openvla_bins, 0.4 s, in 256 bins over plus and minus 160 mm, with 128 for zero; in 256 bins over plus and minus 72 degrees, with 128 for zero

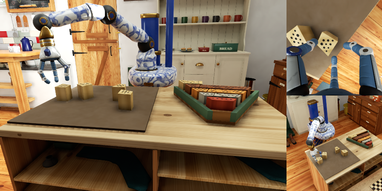R -406 -75 847, 14 97 18, -98 11 17, 62, tips 0 -56 147, 31 18 146, -23 13 147. Base. Camera 285, -2 -95 -30

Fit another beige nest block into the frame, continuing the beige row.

128 129 129 128 128 128 112 128 128 128 128 128 128 128 128 128 128 128 128
